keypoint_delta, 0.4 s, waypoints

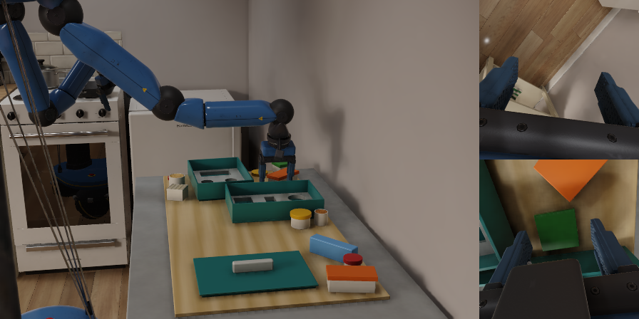R 105 571 1714, -4 98 22, 99 1 15, 74. L -473 438 2292, 23 93 28, 70 -36 62, 94. Base. Camera 627, 0 28 96, 100 1 0

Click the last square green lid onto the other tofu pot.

R500504498496499503505498504 L500500500 B500500500
